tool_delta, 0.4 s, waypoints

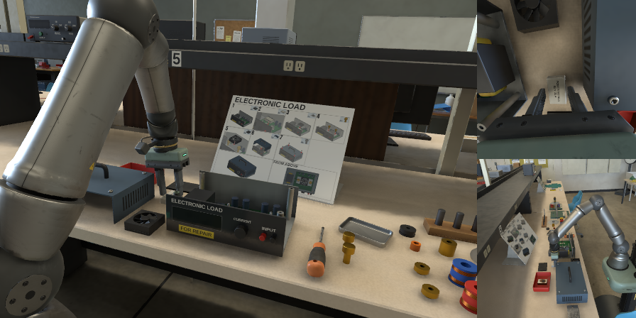R -168 360 807, 12 99 -5, -93 13 35, 44. Base. Camera 388, 2 30 95, 100 -6 0

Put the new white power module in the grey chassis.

R501488432485500500506 B500500500
